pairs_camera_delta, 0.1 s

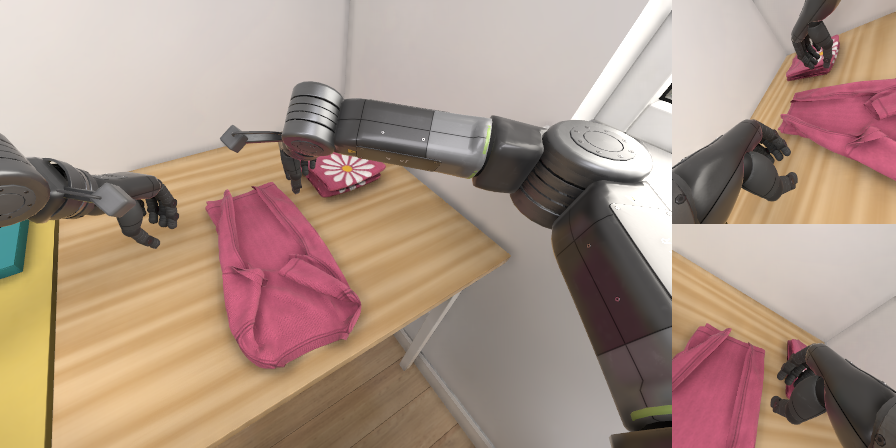R -83 -86 579, -6 62 78, -28 -76 58, 25, tips 15 27 124, 21 66 125, 4 67 125, -13 68 122, -28 69 109. L -283 11 472, -2 65 76, -19 74 -64, 25, tips 15 -26 124, 21 -67 125, 4 -67 125, -12 -68 121, -28 -69 110. Base. Camera 479, 3 -68 -73

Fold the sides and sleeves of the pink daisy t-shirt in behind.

R: position x=+2 y=+0 z=-4 rotation rx=+0.2 ry=-0.1 rz=+0.1 grip=+1 thumb thumb_x=+0 thumb_y=+0 thumb_z=+0 index index_x=+0 index_y=+0 index_z=+0 middle middle_x=+0 middle_y=-1 middle_z=+0 ring ring_x=+0 ring_y=-1 ring_z=+0 little little_x=+0 little_y=-1 little_z=+0 | L: position x=+2 y=+1 z=-4 rotation rx=+0.2 ry=-0.1 rz=+0.1 grip=+1 thumb thumb_x=+0 thumb_y=+0 thumb_z=+0 index index_x=+0 index_y=+0 index_z=+0 middle middle_x=+0 middle_y=+0 middle_z=+0 ring ring_x=+0 ring_y=+0 ring_z=+0 little little_x=+1 little_y=+1 little_z=+0 | base forward=-35 left=-11 turn_left=+0.0
